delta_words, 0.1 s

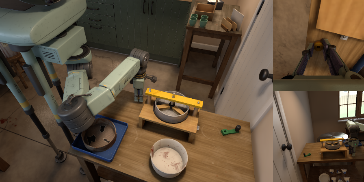R 10 708 665, 0 100 0, -12 0 -99, 28. Base. Camera 1541, -1 71 70, 100 1 0

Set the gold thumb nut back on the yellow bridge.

R up 25 ccw 5 close 8 B500500500
